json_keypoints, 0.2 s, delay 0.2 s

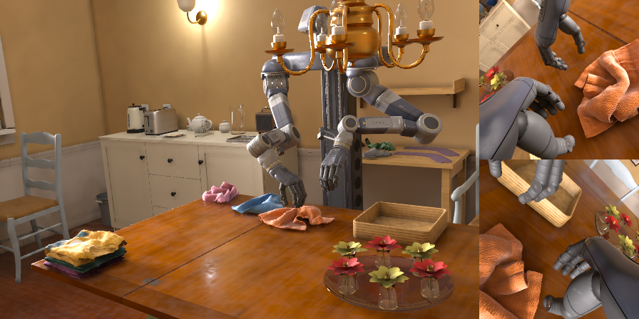R 508 137 861, 0 3 -100, -8 100 3, 40, tips 15 19 125, 21 74 126, 4 74 125, -13 75 122, -28 77 109. L 361 206 896, 2 0 -100, -100 3 -2, 40, tips 15 -19 125, 21 -74 125, 4 -75 125, -12 -75 121, -27 -77 109. Base. Camera 1897 1068 1362, -75 -63 -19, -63 77 -7
{"right": {"points": [508.6, 133.6, 981.2, 510.7, 107.0, 860.4, 505.9, 167.0, 862.1], "thumb": [14.7, 19.1, 124.5], "index": [20.9, 74.4, 125.7], "middle": [4.3, 74.0, 125.2], "ring": [-12.6, 75.2, 121.6], "little": [-27.8, 77.1, 109.1]}, "left": {"points": [358.2, 205.7, 1016.0, 330.7, 206.5, 895.4, 390.9, 204.7, 896.7], "thumb": [15.1, -19.1, 124.6], "index": [20.9, -74.1, 125.2], "middle": [4.1, -74.6, 125.0], "ring": [-12.5, -75.4, 121.3], "little": [-27.5, -77.3, 109.1]}, "base": [0.0, 0.0, 0.000]}

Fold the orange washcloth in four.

{"right": {"points": [506.5, 140.7, 967.3, 510.1, 114.1, 846.5, 502.7, 173.8, 848.2], "thumb": [14.5, 19.5, 124.7], "index": [20.9, 73.8, 125.9], "middle": [4.3, 73.9, 125.2], "ring": [-12.6, 75.3, 121.6], "little": [-27.6, 77.3, 109.2]}, "left": {"points": [354.8, 206.3, 1011.9, 327.7, 208.0, 891.2, 388.1, 204.6, 892.7], "thumb": [15.3, -18.8, 124.6], "index": [20.9, -74.3, 125.3], "ring": [-12.5, -75.5, 121.2], "little": [-27.4, -77.2, 109.1]}, "base": [0.2, 0.3, 0.000]}
